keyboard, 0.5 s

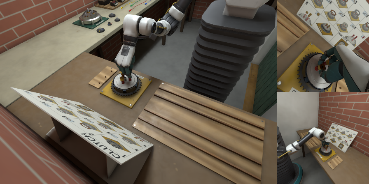R -70 471 514, 1 100 0, -45 1 -90, 1, tips 9 35 123, 25 56 123, 6 44 65, -10 41 57, -21 40 52. Base. Camera 558, -4 76 65, 100 6 0

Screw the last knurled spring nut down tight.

> f1 e50 x1 thumb 1 -5 3 index -1 5 3 middle 0 1 -1 ring -1 1 0 little 0 1 -1
